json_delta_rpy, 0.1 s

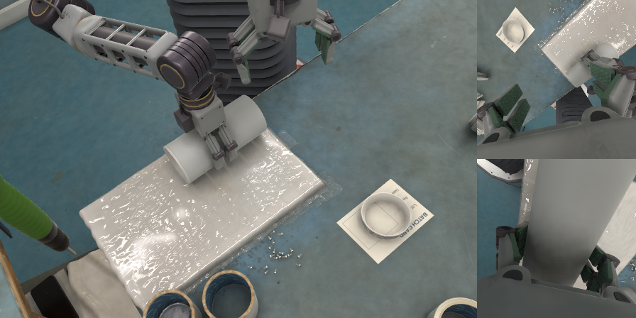R 578 32 42, 2 0 -100, 71 70 1, 89. L 585 189 285, 0 0 -100, 34 -94 0, 112. Camera 1044 241 742, -52 -18 -84, -14 98 -12

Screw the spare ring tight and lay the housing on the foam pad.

{"right": {"position": {"x": 0.1, "y": 0.4, "z": -1.5}, "grip": 0.70}}
